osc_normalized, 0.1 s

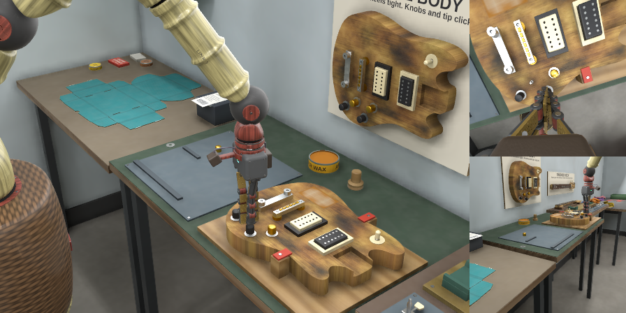R 579 -226 927, -1 0 -100, -13 -99 0, 0. Base. Camera 60 -1233 1695, 38 79 -47, 90 -44 -2

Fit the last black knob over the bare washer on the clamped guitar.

[0.000, 0.000, -0.023, 0.000, 0.000, 0.000, 1.00, 0.000, 0.000, 0.000]
